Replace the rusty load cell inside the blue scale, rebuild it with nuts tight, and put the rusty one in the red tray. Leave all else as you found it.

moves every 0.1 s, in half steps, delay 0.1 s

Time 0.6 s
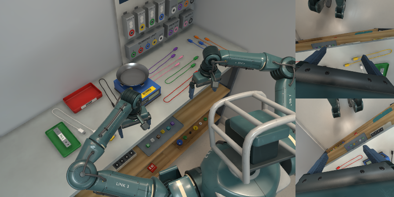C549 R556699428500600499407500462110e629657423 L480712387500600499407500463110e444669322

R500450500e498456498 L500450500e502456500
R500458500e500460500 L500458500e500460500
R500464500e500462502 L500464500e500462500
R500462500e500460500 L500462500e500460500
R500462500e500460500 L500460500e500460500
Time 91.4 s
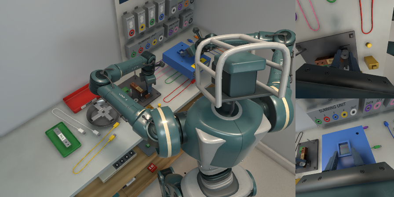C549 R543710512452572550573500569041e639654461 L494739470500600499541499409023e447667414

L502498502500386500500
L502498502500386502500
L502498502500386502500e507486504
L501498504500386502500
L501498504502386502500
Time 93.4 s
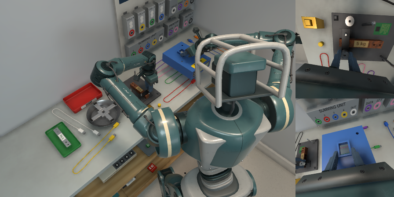C549 R543710512452572550573500569041e639654461 L494739470500600498445501584023e451656415

hold
L500500498
L500500498500508500500
L500500498500546500500
L498500500500588500500
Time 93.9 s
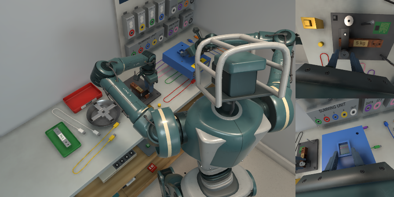C549 R543710512452572550573500569041e639654461 L494738470500600499450501587035e451656415

L498500500500610500500e494510499
L500500500500614500500
L502500498500612500500
L500500500500612500500
L498500500500614500500
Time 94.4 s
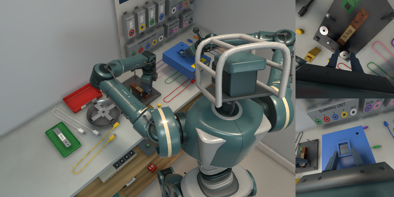C549 R543710512452572550573500569041e639654461 L494738470500600499554501584035e449660415

L498500500500614500500e496508499
L500500500500614498500
L500500500500614500500
L500502500500612500500
L500500500500614500500
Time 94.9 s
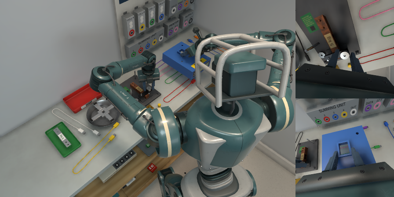C549 R543710512452572550573500569041e639654461 L494738470499600499600500497035e448663415

L500500500500614500500e498506500
L500500498500612500500
L500500498498614500500
L500500500498614500500
L500500502500612498500
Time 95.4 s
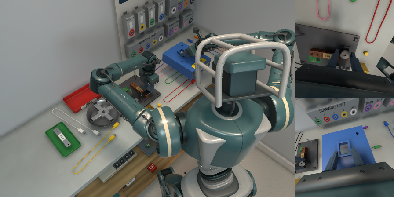C549 R543710512452572550573500569041e639654461 L494738470499600498549499413035e447666415

L500500500500614498500e497504497
L500500498500614500500
L500500498500614500500
L500500500498614500500
L500500500498614500500
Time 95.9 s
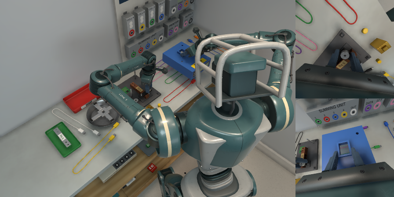C549 R543710512452572550573500569041e639654461 L494738470500600499459499409035e447667415

L500498500500612498500e500502500
L500500500500614498500
L500500500500614500500
L500500500500614500500
L500500500500612500500
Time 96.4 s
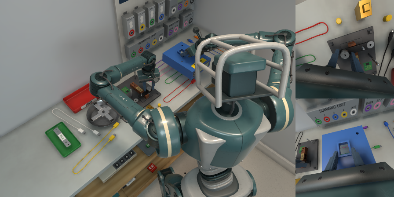C549 R543710512452572550573500569041e639654461 L494738470500600499401500489035e446669415

L500500500500604500500e500500500
L500500500500568500500
L500498500500526500500
hold
L500500500
